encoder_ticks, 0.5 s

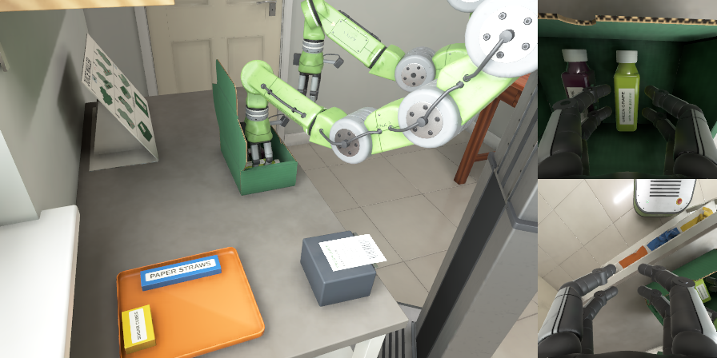R joints 14 -32 86 61 114 155 8, 432 -287 1009, 0 0 -100, -3 100 0, 30, tips 19 -23 147, 18 23 146, -18 23 147, -18 -23 147. L joints -30 26 14 62 134 128 109, 528 -62 895, 0 0 -100, -57 82 0, 47, tips 19 31 147, 18 -31 147, -18 -31 147, -18 31 147. Torso joints 789. Base. Camera 276 806 1506, 19 -78 -59, -96 -26 3
2209,1688,3029,2739,3343,3812,2138,30,19,-23,147,18,23,146,-18,23,147,-18,-23,147,1705,2343,2212,2748,3577,3501,3288,47,19,31,147,18,-31,147,-18,-31,147,-18,31,147,789,0,0,2048

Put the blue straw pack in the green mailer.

2209,1687,3029,2739,3343,3812,2138,30,19,-23,147,18,23,147,-18,23,147,-18,-23,147,1705,2329,2264,2763,3518,3589,3230,47,19,32,146,18,-32,146,-18,-32,147,-18,31,146,789,0,0,2048
